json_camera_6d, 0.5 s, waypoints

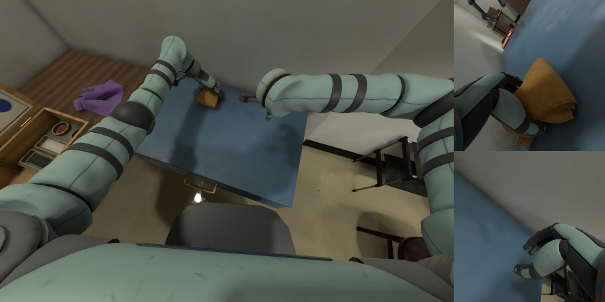R 146 -124 498, 1 41 91, 52 -78 35, 29, tips 13 19 105, 18 60 105, 3 60 105. L -68 -246 655, 7 25 97, -96 -25 13, 49, tips 10 -7 104, 17 -80 104, 3 -59 105. Base. Head 4 55. Camera 1288, -1 -41 -91
{"right": {"position": [0.146, -0.124, 0.498], "rotation": [-0.856, -0.467, 0.220, 0.517, -0.783, 0.346], "gripper": 0.029, "thumb": [0.013, 0.019, 0.105], "index": [0.018, 0.060, 0.105], "middle": [0.003, 0.060, 0.105]}, "left": {"position": [-0.068, -0.246, 0.655], "rotation": [-0.275, 0.936, -0.218, -0.959, -0.251, 0.131], "gripper": 0.049, "thumb": [0.010, -0.007, 0.104], "index": [0.017, -0.080, 0.104], "middle": [0.003, -0.059, 0.105]}, "base": [0.000, 0.000, 0.000], "head": [0.066, 0.959]}

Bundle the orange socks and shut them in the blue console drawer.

{"right": {"position": [0.146, -0.125, 0.499], "rotation": [-0.856, -0.467, 0.222, 0.517, -0.783, 0.347], "gripper": 0.029, "thumb": [0.013, 0.018, 0.105], "index": [0.018, 0.060, 0.105], "middle": [0.003, 0.060, 0.105]}, "left": {"position": [-0.070, -0.241, 0.665], "rotation": [-0.277, 0.934, -0.226, -0.959, -0.255, 0.124], "gripper": 0.026, "thumb": [0.013, -0.019, 0.105], "index": [0.018, -0.065, 0.105], "middle": [0.004, -0.057, 0.105]}, "base": [0.000, 0.000, 0.000], "head": [0.065, 0.959]}
